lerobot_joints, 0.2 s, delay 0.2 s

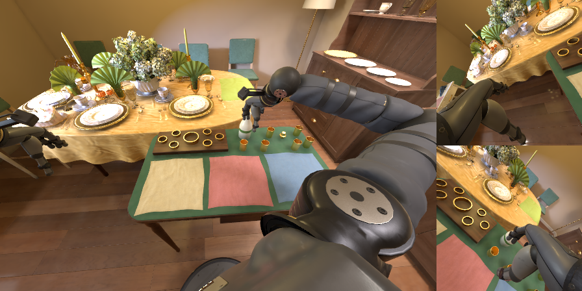R joints 83 100 -70 130 -111 77 -125, 409 -440 1012, 0 0 -100, 92 -40 0, 64, tips 15 8 124, 24 87 126, 6 87 125, -10 40 66, -21 39 59. L joints -55 147 51 90 96 -43 41, 640 160 1023, 0 0 -100, -97 26 0, 96, tips 15 12 123, 21 -106 124, 4 -106 125, -13 -107 122, -28 -104 102. Torso joints 642. Base. Head -38 45. Camera 114 -50 1356, 56 -43 -71, -61 -79 0
{"right_j1.pos": 83.0, "right_j2.pos": 99.6, "right_j3.pos": -69.9, "right_j4.pos": 129.6, "right_j5.pos": -110.6, "right_j6.pos": 77.3, "right_j7.pos": -124.6, "right_grip.pos": 67, "right_thumb_x.pos": 15.1, "right_thumb_y.pos": 7.5, "right_thumb_z.pos": 124.5, "right_index_x.pos": 23.8, "right_index_y.pos": 86.8, "right_index_z.pos": 125.6, "right_middle_x.pos": 5.9, "right_middle_y.pos": 86.5, "right_middle_z.pos": 125.4, "right_ring_x.pos": -9.9, "right_ring_y.pos": 39.9, "right_ring_z.pos": 65.8, "right_little_x.pos": -21.5, "right_little_y.pos": 38.9, "right_little_z.pos": 59.2, "left_j1.pos": -55.4, "left_j2.pos": 146.5, "left_j3.pos": 51.2, "left_j4.pos": 90.2, "left_j5.pos": 95.6, "left_j6.pos": -43.0, "left_j7.pos": 40.8, "left_grip.pos": 100, "left_thumb_x.pos": 15.0, "left_thumb_y.pos": 12.0, "left_thumb_z.pos": 123.1, "left_index_x.pos": 21.1, "left_index_y.pos": -105.7, "left_index_z.pos": 124.2, "left_middle_x.pos": 4.0, "left_middle_y.pos": -106.2, "left_middle_z.pos": 125.3, "left_ring_x.pos": -12.6, "left_ring_y.pos": -106.9, "left_ring_z.pos": 121.5, "left_little_x.pos": -28.2, "left_little_y.pos": -104.4, "left_little_z.pos": 102.2, "t1.pos": 642.3, "forward.pos": 0.0, "left.pos": 0.0, "turn_left.pos": 0.0, "pan.pos": -37.9, "tilt.pos": 45.0}

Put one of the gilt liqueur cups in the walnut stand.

{"right_j1.pos": 85.4, "right_j2.pos": 112.0, "right_j3.pos": -73.8, "right_j4.pos": 127.8, "right_j5.pos": -109.2, "right_j6.pos": 73.6, "right_j7.pos": -129.6, "right_grip.pos": 67, "right_thumb_x.pos": 15.3, "right_thumb_y.pos": 7.3, "right_thumb_z.pos": 124.4, "right_index_x.pos": 23.7, "right_index_y.pos": 87.2, "right_index_z.pos": 125.6, "right_middle_x.pos": 6.0, "right_middle_y.pos": 86.7, "right_middle_z.pos": 125.3, "right_ring_x.pos": -10.2, "right_ring_y.pos": 40.0, "right_ring_z.pos": 66.0, "right_little_x.pos": -21.3, "right_little_y.pos": 38.9, "right_little_z.pos": 59.1, "left_j1.pos": -55.5, "left_j2.pos": 146.6, "left_j3.pos": 51.2, "left_j4.pos": 90.2, "left_j5.pos": 95.5, "left_j6.pos": -42.9, "left_j7.pos": 40.9, "left_grip.pos": 100, "left_thumb_x.pos": 15.0, "left_thumb_y.pos": 11.9, "left_thumb_z.pos": 123.1, "left_index_x.pos": 21.1, "left_index_y.pos": -105.6, "left_index_z.pos": 124.2, "left_middle_x.pos": 3.9, "left_middle_y.pos": -106.2, "left_middle_z.pos": 125.3, "left_ring_x.pos": -12.6, "left_ring_y.pos": -106.9, "left_ring_z.pos": 121.5, "left_little_x.pos": -28.2, "left_little_y.pos": -104.4, "left_little_z.pos": 102.2, "t1.pos": 642.6, "forward.pos": 0.1, "left.pos": 0.0, "turn_left.pos": 0.0, "pan.pos": -38.0, "tilt.pos": 45.0}
